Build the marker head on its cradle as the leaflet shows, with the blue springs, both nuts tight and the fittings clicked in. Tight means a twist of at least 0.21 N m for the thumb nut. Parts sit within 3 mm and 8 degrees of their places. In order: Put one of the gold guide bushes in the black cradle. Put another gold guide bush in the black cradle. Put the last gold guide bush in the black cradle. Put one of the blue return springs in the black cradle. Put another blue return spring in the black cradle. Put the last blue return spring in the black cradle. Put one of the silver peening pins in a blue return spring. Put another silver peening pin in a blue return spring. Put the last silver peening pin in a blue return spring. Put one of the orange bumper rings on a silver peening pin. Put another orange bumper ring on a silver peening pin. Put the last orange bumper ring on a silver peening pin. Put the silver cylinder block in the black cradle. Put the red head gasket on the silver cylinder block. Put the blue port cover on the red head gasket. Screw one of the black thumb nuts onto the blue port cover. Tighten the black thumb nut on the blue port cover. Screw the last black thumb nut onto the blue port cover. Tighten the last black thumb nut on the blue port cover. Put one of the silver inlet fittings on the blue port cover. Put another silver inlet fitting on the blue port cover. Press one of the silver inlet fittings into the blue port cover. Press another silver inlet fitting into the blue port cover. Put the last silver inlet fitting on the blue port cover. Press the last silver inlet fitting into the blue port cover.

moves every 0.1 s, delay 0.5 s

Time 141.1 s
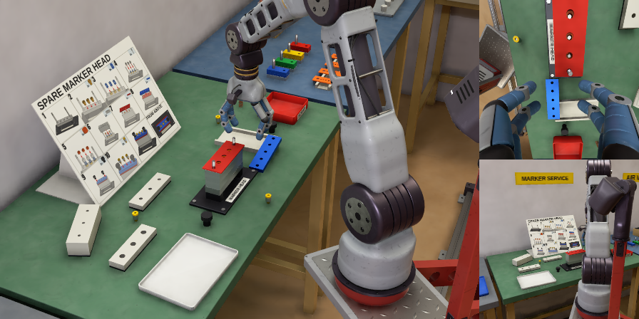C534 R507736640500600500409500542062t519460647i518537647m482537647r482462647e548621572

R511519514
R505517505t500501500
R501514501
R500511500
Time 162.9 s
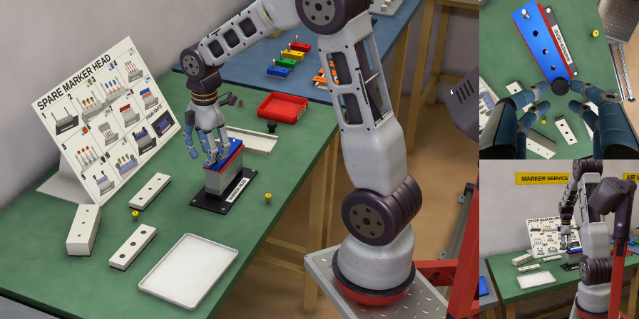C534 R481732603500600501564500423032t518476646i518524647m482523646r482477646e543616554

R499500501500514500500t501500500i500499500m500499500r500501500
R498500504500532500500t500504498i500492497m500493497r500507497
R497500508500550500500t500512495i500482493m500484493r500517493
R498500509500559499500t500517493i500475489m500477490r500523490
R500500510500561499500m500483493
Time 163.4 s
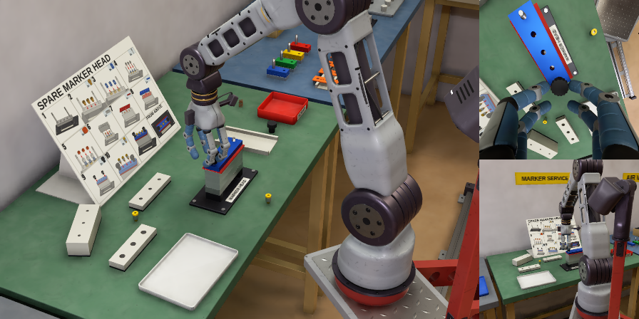C534 R481732603500600500560500420026t518479646i518521647m482520646r482480646e543616554

R502500509501562499500t500517494i500475490m500489496r500511496
R504499509501562500500t500515495i500477491m500491497r500509497
R506499507501562500500t500514495i500479491m500493497r500507497
R507500506500562500500t500512496i500481493m500495498r500505498
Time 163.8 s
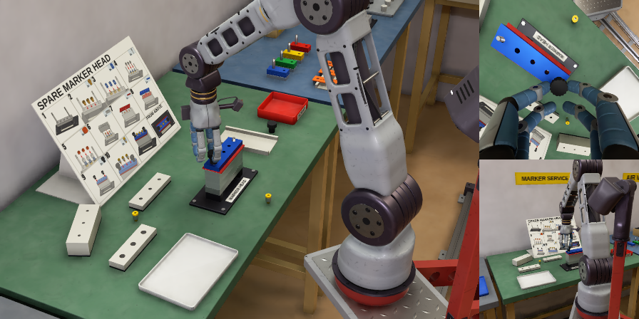C534 R480732605500600499503499400022t518481645i518519646m482506641r482494641e542617556

R508500504500561499500t500510497i500484495m500498500r500502500
R509500503500561499500t500508498i500487496m500501501r500499501
R509500500501562499500t500507498i500489497m500502501r500498501
R509500498501562499500t500505498i500492497m500504501r500496501
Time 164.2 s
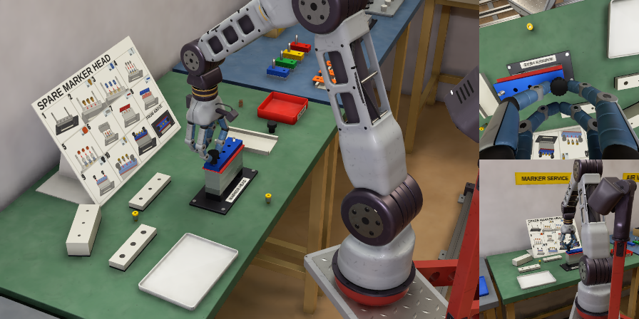C534 R482732609500600500425500434021t518482646i518519646m482506642r482494642e542617557

R508501496500562500500t500504499i500494499m500506502r500494502
R507501495500562500500t501503499i500496499m500506502r500494502
R506500493500562499500
R505500492500561499500t500505498i500495498m500501500r500499500
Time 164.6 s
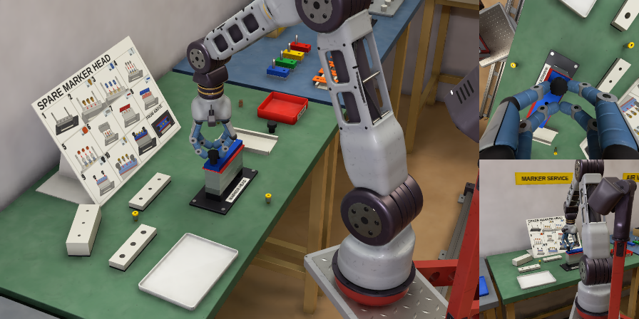C534 R485732610500600500401500516022t518481646i518519646m482507643r482493643e544617557

R503501491501561499500t500506498i500493498m500498499r500502499
R500501491501562499500t500507497i500491497m500496498r500504498
R498500491501562500500t500508497i500489496m500494498r500506498
R496500491500562500500t500509497i500488496m500495498r500505498
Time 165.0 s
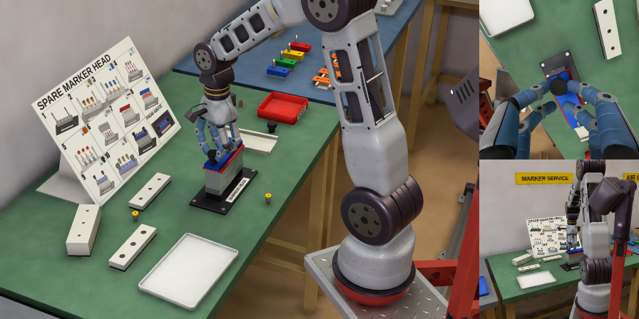C534 R488732608500600499450500587023t518480647i518519647m482513645r482487645e546616555

R494500493500562500500t500510497i499487496m500495499r500505499
R493500494500562499500m500498499r500502499
R492500496501562499500t500508497i499488496
R491501497501562499500t501507498i499490497m500502501r500498501
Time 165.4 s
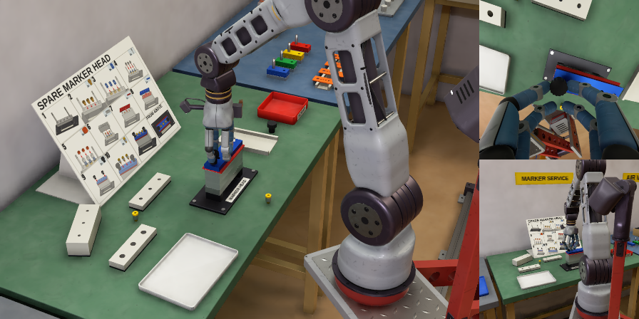C534 R489732604500600500535500594023t518480646i518519646m482510643r482490643e547615553

R491500500500562500500t501506498i499492497m500503501r500497501
R491500501500558500500t501505499i499492498m500504502r500497502
R494500501500537500500i499493498r500497501
Ri499493498
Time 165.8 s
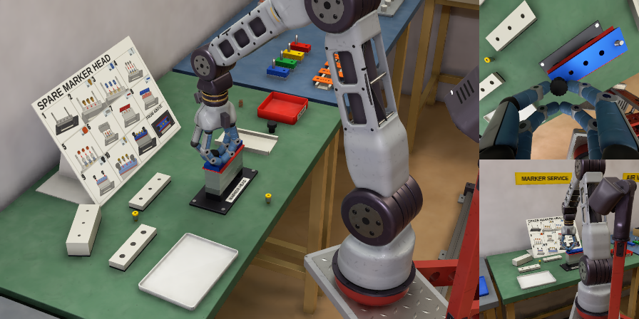C534 R486732601500600500594500533022t518481646i518519646m482507642r482493642e546615553

R500501500500503500500t500504499i499493498m500502501r500498501
Rt500503499i499494499m500503501r500497501
Ri499495499r500497501
R500500500500499500500t500502499i500497499
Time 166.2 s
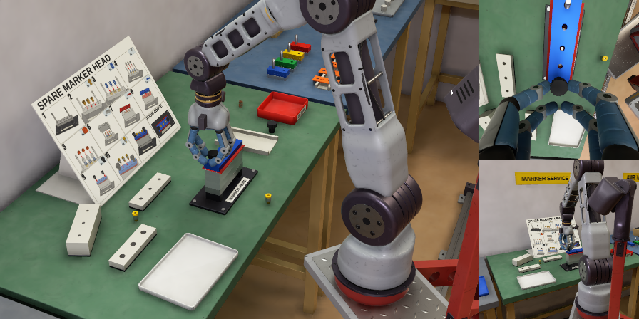C534 R483732601500600500591500460023t519481646i518520647m482511644r482490644e544616553

R500500500500498500500t500501500i500499500m500499500r500501500
R501501500500493500500t500500501i500500499
R504501500500473500500t500499500i500501500m500499500r500501500
R508500500500451500500m500501500r500499500
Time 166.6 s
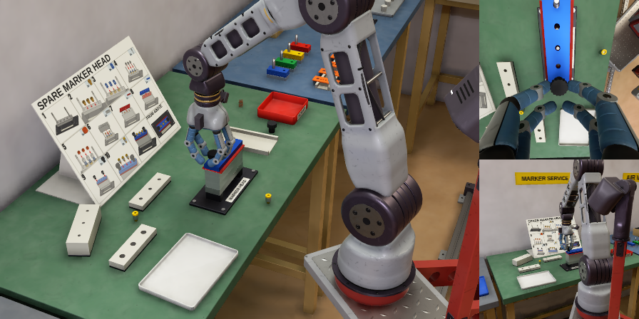C534 R483732601500600500590500457023t519481647i518520647m482513645r482487645e544616553

R509500500500440500500t500499499i500501500m500502500
R509500502499438500500t500497500i500503500m500504500r500496500
R508500504499438500500t500496500
R508500506499437500500t500498500i500501500m500506500r500494500
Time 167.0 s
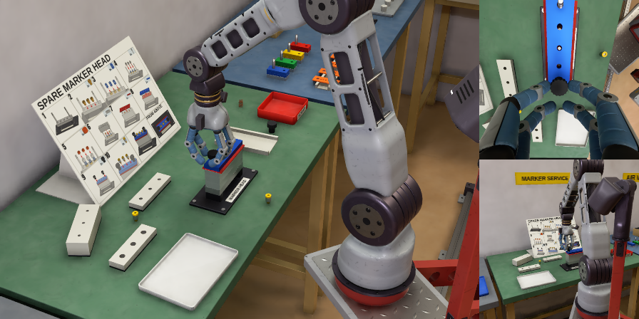C534 R483732601500600500596500473026t519480647i518522647m482513645r482487645e545616553

R506500507500437501500m500506501r500494501
R504500508499437501500m500506501r500494501
R502500509499438500500m500504501r500496501
R500500510500438500500
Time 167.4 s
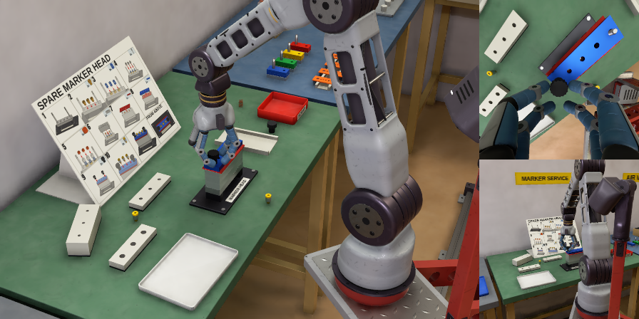C534 R487732602500600500583500556031t519477647i518524647m482516645r482484645e546615553

R498500509500437500500
R496500509499437500500
R494500508499438500500
R493500506499438501500
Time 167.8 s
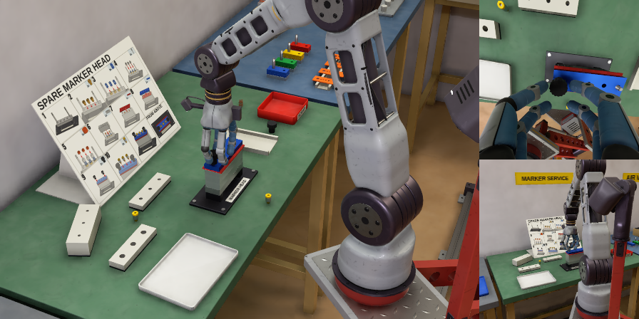C534 R489732605500600500508500600032t519476647i518524647m482522646r482478646e547615554

R492500504500437501500
R491500502500437500500
R491500500499437500500
R490500498499438500500
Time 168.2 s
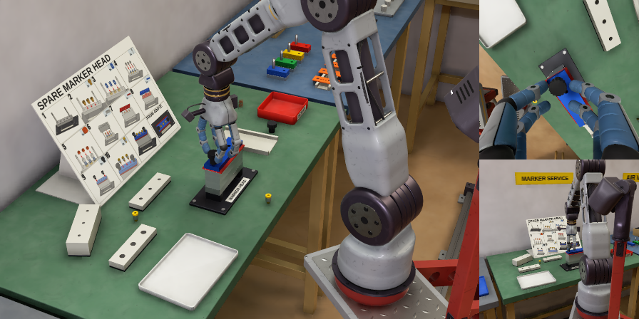C534 R488732609501600500428501569032t519476647i518524647m482523646r482477646e545616556

R491500496499438501500
R492500494500438501500
R495500493500437500500
R496500492500437500500
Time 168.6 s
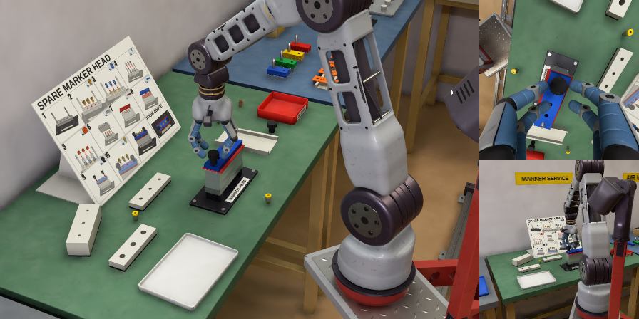C534 R484732610500600500401500486032t519476647i518524647m482523646r482477646e543617558

R498500491499438500500
R500500491499438500500
R502500491499437500500
R503500492499441501500
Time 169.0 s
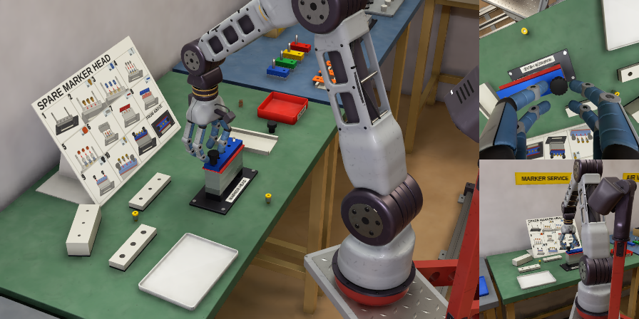C534 R481732608500600500448500414032t519476647i518524647m482523646r482477646e541617557

R502500495500462501500
hold
R500500499
hold
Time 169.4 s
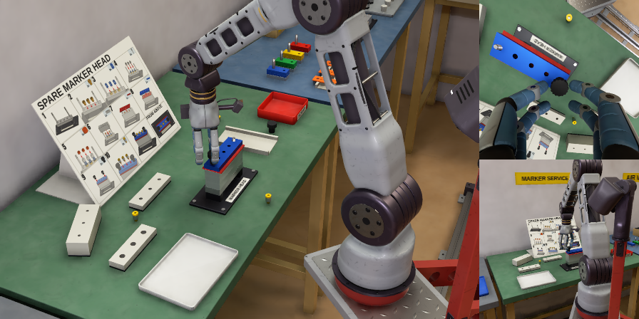C534 R481732604501600500534500406032t519476647i518524647m482523646r482477646e542617555

hold
hold
R500500500500501499500t500503500i500496500m500497500r500503500
R500500501500504499500t500505500i500495500m500496500r500504500
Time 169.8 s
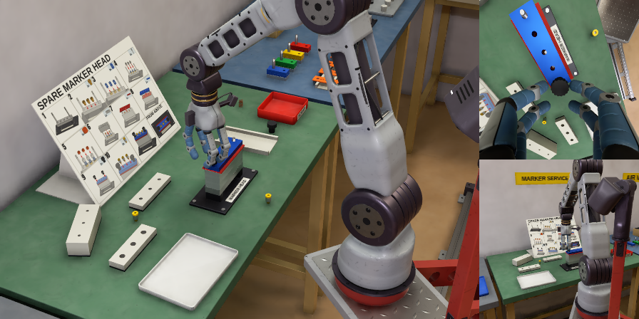C534 R481732603500600500563500423032t519476647i518524647m482523646r482477646e543616554

R499500501500508500500t500505500i500495500m500496500
R499500502500514500500t500502499i500496498m500497499r500502499
R498500505500531500500t500506498i500488496m500491497r500509497
R497500508500549500500t500511495i500481492m500484493r500516493
R498500509501559500500t500514495i500478491m500482493r500518493
R500500509501562500500t500512495m500489495r500511495
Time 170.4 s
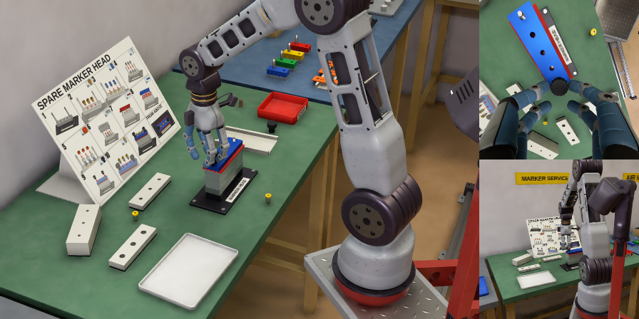C534 R481732603500600500559500419025t519480647i518521647m482520646r482480646e543616555

R502500509501562500500t500513495i500479492m500494498r500506498
R504500509500562499500t500512496i500481493m500496499r500504499
R505499508500561499500t500510497i500483494m500498500r500502500
R506499506501561499500t500509497i500484495m500499500r500501500
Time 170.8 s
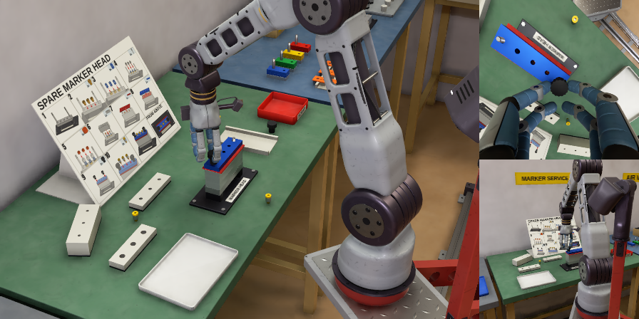C534 R480732606500600500502500400022t519482646i518520646m482506641r482494641e541617556

R508500504501561500500t500508498i500487496m500501501r500500501
R509500503501562500500t500507498i500489497m500502501r500498501
R509500501501562500500t500507498i500491498m500503502r500497502
R509500499501562499500t500505498i500493498m500505502r500495502
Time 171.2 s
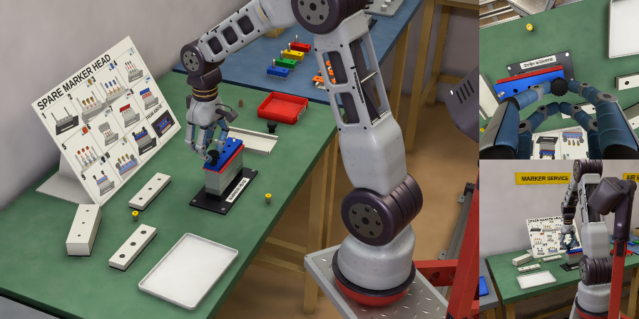C534 R482732609501600499424500435022t519481646i518519646m482506642r482493642e541618558

R509500497501562499500t500504499i500495499m500506502r500495502
R508500495501561499500t500504499i500497499m500505501r500495501
R506500493501561500500t500504499m500504501r500496501
R505501492501562500500i500496499m500501501r500498501
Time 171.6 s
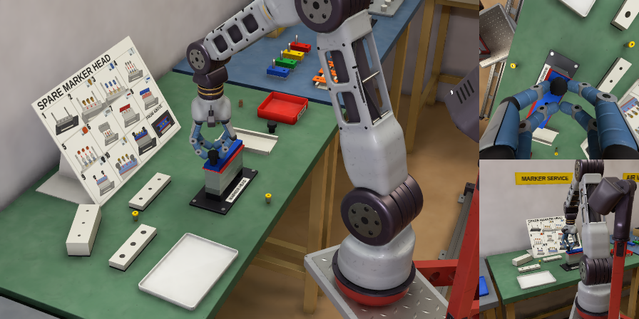C534 R485732610500600500401500517022t519480647i518519647m482508643r482492643e544617557

R503501491501562500500t500507497i500494498m500498499r500502499
R500500491500562499500t500508498i500493498m500496499r500504499
R498500491500562499500t500507498
R496501492501562500500t500508497i500491497m500497499r500504499
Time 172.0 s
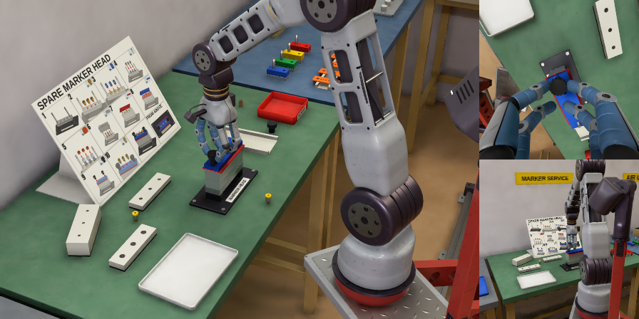C534 R488732608500600500450500586024t519479647i518519647m482514645r482486645e546616555

R495501493501561500500t500507497i500492497m500499499r500501499
R493500494501561500500t500506498i500494498m500501500r500499500
R492500496501562499500m500502501r500497501
R491500497501562499500t500508498i500492498m500499500r500501500
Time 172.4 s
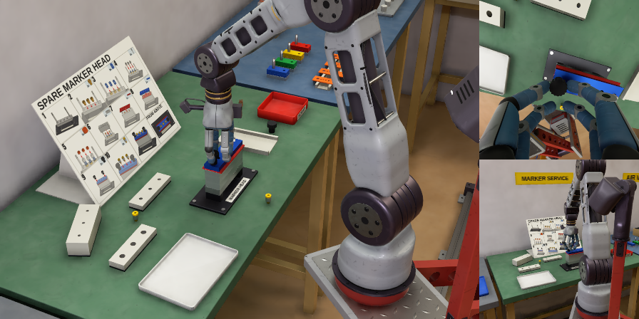C534 R489732604501600499535500594023t519480647i518519647m482512644r482488644e547615554

R490500500500562500500i500490497m500498499r500502499
R491500501501558500500
R494501501500537500500t500506498i500491497m500501500r500499500
R498501501500515500500t500505499i500492498m500502501r500498501
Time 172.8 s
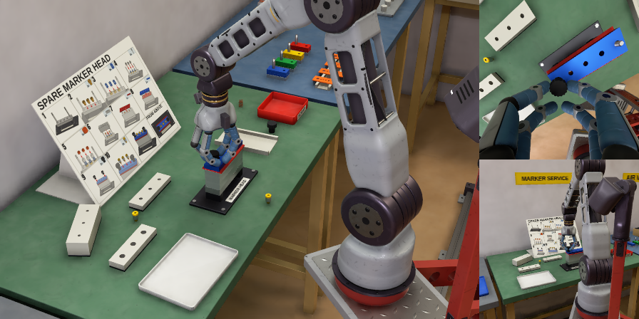C534 R486732602500600500594500533023t518480646i518519647m482512644r482489644e546615553

Rt500504498i500493498m500503501r500497501
R500500500t500504499m500503501r500497501
R500500500500499500500t500503499i500495499
R500500499500498500500t500501500i500498500m500499500r500501500
